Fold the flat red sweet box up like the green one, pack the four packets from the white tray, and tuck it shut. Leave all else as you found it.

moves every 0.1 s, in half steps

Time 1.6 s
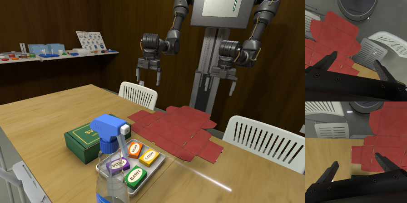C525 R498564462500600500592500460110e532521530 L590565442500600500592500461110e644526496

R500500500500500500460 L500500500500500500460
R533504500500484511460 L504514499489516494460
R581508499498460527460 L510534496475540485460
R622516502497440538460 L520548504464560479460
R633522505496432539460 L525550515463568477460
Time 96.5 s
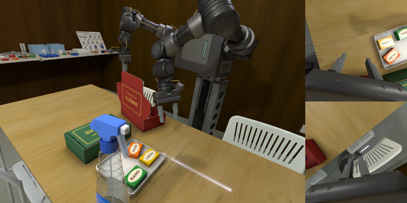C525 R457567515500600500454500589018e454477572 L525585394518593469408504461059e554480397

R499502501 L473508353518548499500e575540422
L449512392526568498500e552546447
L435514435530584500500e528552466
L431514463534588501500e509554481
L432532476532588503500e487564495
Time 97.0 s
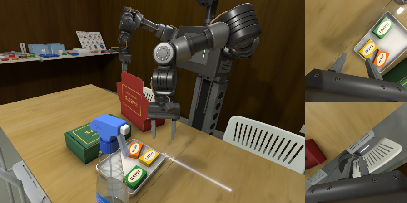C525 R457568515500600500454500589018e454477572 L515588370505599484402508518059e565491384

L436562480531582501500e460580515
L451570485524564502500e455578525
L470544495513536502500
hold
hold
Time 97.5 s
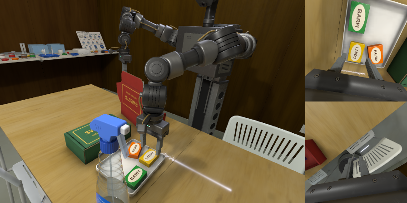C525 R457568515500600500454500589018e454477572 L505598366500600500419500558059e558504388

hold
L499502501
hold
L497506497500500500497
R501498501 L499512490
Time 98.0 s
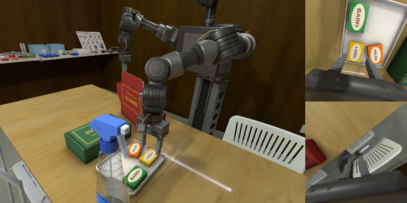C525 R457568515500600500454500589018e454477572 L505598366500600500419500558056e558504388

L501522486
L500532489
L500538497
L501540501
R500500500 L500530500
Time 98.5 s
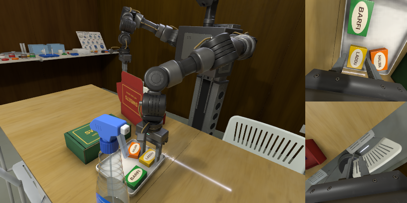C525 R457567515500600500454500589018e454477572 L505606365500600500419500558056e556510389

L500516500
hold
hold
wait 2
L501498499
L504496499
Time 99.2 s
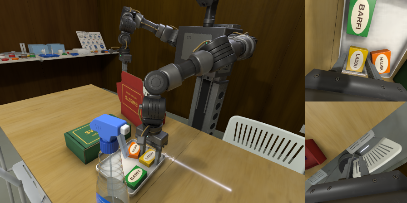C525 R457567515500600500454500589018e454477572 L505608365500600500419500558056e556512390

hold
hold
hold
L500500500500500500490
hold
hold
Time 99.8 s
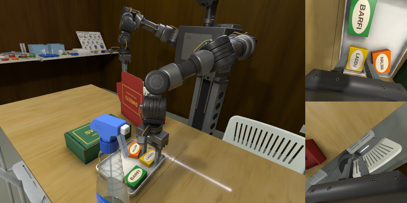C525 R457568515500600500454500589018e454477572 L505608364500600500419500558049e557511389

L500500500
L503478503500496500500
L505434509500486500500
L513406518500468500500
L528412534500442500500
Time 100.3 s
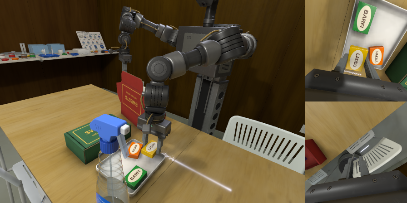C525 R457568515500600500454500589018e454477572 L507595367500600499411500546047e560504386

L541440544501424499500
L542462548501414499500e557474467
L542474554500412500500e548472475
L540480567500410500500e536470483
L536482589501414499500e526472490
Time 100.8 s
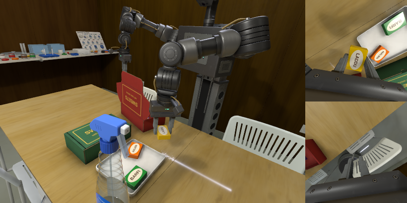C525 R457567515500600500454500589018e454477572 L517587381500600499403499476047e573496379

L528486621503422500500e504476502
L508492650501438499500e472486517
L481498668501456499500e430492543
L445502668501474499500e394486574
L412504655501488499500e377492594
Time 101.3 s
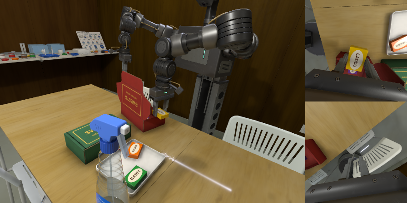C525 R457567515500600500454500589018e454477572 L512586417500600499421500439047e563492386

L390504643e375504610
L381506640e380514624
L390520626e396524626
L414546598e421542609
L442574564e447560576
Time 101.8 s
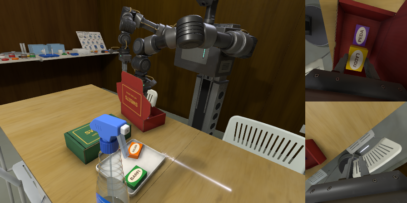C525 R457568515500600500454500589018e454477572 L487592446501600500421501439047e536496415

L473598527e471572543
L493594504500500503500e489570515
L502566496e499552501
L503532497e502530496
hold
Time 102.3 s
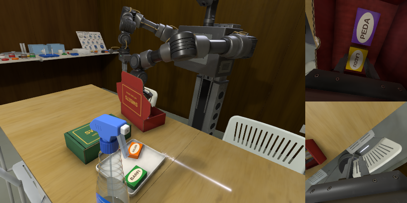C525 R457568515500600500454500589018e454477572 L485608448500600500421500439047e532510420

L500502500
L500500500
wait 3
L501500499500500500511
hold
hold
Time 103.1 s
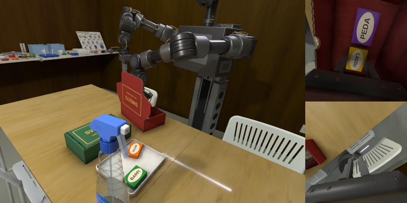C525 R457567515500600500454500589018e454477572 L485608448500600500421500439051e532511420

hold
L501478501
L503430503
L513392491
L534386469500504500500e533408453
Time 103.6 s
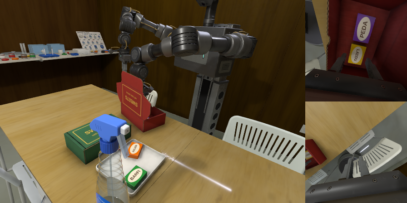C525 R457568515500600500454500589018e454477572 L486597448500600500421500439058e533503418

L565414432499510499500e554410431
L598452393496514498500e580432401
L617484367496516498500e602462384
L625496355496518498500e619480379
L612498347497516497500e623484394
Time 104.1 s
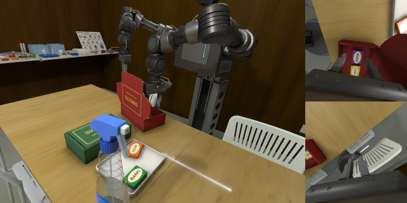C525 R457568515500600500454500589018e454477572 L509585423500600497415498448058e554489394

L584498338497512497500e618500410
L539502330496516498500e584508441
L483506331492530497500e528510480
L429512353486550497500e462510521
L387516398482570495500e411522555
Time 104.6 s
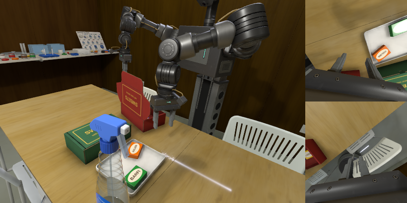C525 R457567515500600500454500589018e454477572 L517585387500600494407498464058e568490383

L368532440480580496500e393548569
L370562465479578498500e394576576
L399574479483560499500e417582566
L442550491489534500500e453558538
L479516498e485522511
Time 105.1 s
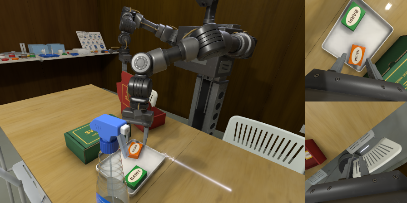C525 R457567515500600500454500589018e454477572 L490598373496598480402500521058e548504398

Le497502503
hold
L496498504
L496502501500500500504
L499516499
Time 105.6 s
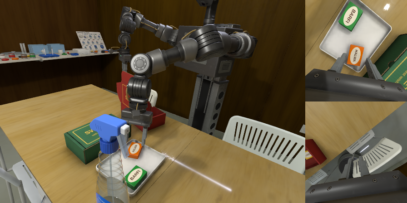C525 R457568515500600500454500589018e454477572 L489598374496598480402500522058e547504398

L503532497
L503546497
L501548499
L500534500
hold
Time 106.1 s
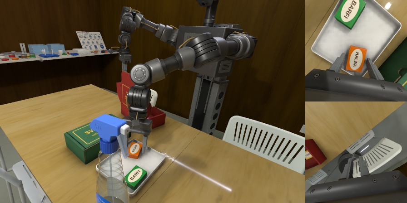C525 R457567515500600500454500589018e454477572 L489606373496598480402500522062e546511399

hold
hold
L500500500500500500483
hold
hold
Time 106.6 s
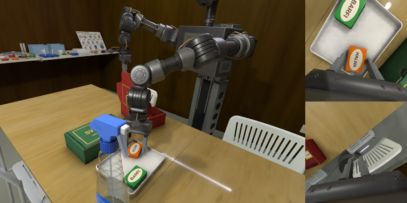C525 R457567515500600500454500589018e454477572 L489607373496598480402500522057e546511399

hold
hold
hold
L504478502500498500500
L511434500500494500500
L537402504500478500500
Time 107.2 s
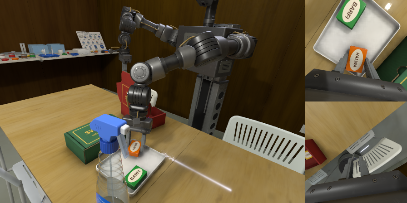C525 R457568515500600500454500589018e454477572 L490605373496598480402500521047e547508398

L580408510500450500500
L618432516500426500500e579446435
L635454522500414500500e580448442
L624470549500418500500e562442464
L595480597501428499500e524446494
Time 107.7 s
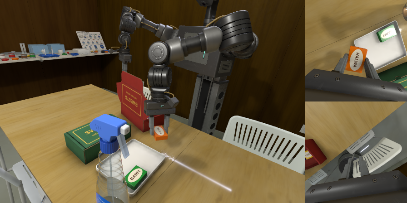C525 R457567515500600500454500589018e454477572 L515587379506598480406499465047e564492385

L554488641501442499500e482462522
L507494667501460499500e435470557
L459502668500478497500e403482587
L419504657500490497500e387498610
L392508649e388518623
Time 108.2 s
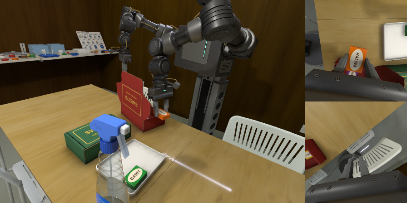C525 R457567515500600500454500589018e454477572 L514586415512598483421499439047e549486400

L383506641e395522637
L386510636e408520648
L392520627e422530651
L414542601e441550631
L450576557e464570579
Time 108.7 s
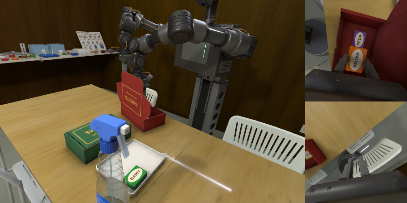C525 R457568515500600500454500589018e454477572 L487590446513598483421500438047e527494434

L481586518e482566533
L497566497501500501500
L502534496
hold
hold
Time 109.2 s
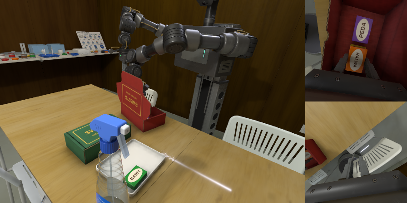C525 R457567515500600500454500589018e454476572 L485603449513598484421500438047e525504439

L500500500
hold
L501500499500500500515
hold
hold
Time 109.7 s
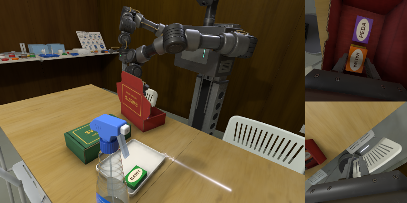C525 R457568515500600500454500589018e454476572 L485603449513598484421500438059e525504439

L500500500
L500494500
L501454501
L509408498500502500500
L543402461499508501500
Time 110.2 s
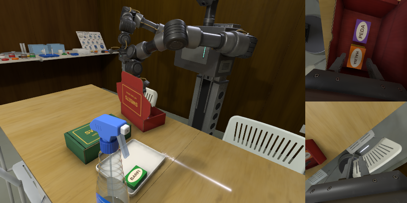C525 R457568515500600500454500589018e454476572 L485598449513598483421500438062e526498437

L581430414497514500500e552420392
L611466376496518498500
L623486359496522498500
L626494354496524498500
L619496352496522498500e608472376
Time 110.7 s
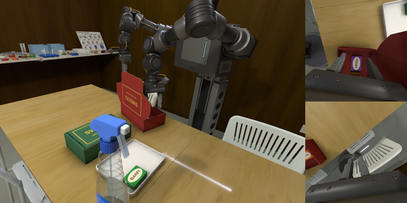C525 R457567515500600500454500589018e454477572 L510585421509597478412498452062e544484406

L594498342496516498500e608482392
L562498328497512500500e603490411
L514502318496522498500e585514427
L472506316492536500500e556536448
L436510336487558498500e524560467
